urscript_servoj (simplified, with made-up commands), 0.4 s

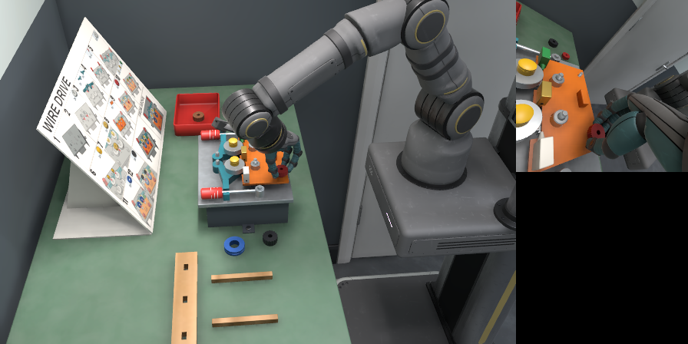R joints -24 26 -5 91 -11 97 160, 400 72 925, 1 0 -100, -75 -66 0, 18, tips 13 24 105, 20 54 105, 4 54 104. Torso joints 484. Base. Camera 507 832 1583, -6 -75 -66, -100 8 0
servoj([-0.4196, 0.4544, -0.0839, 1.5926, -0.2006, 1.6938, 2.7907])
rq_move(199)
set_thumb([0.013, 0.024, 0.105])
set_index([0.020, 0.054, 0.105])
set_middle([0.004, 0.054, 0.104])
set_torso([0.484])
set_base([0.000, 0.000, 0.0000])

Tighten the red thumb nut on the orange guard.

servoj([-0.3991, 0.4924, -0.1071, 1.5429, -0.1125, 1.7381, 2.8886])
rq_move(246)
set_thumb([0.016, 0.045, 0.097])
set_index([0.018, 0.045, 0.102])
set_middle([0.005, 0.047, 0.101])
set_base([0.000, 0.000, 0.0002])
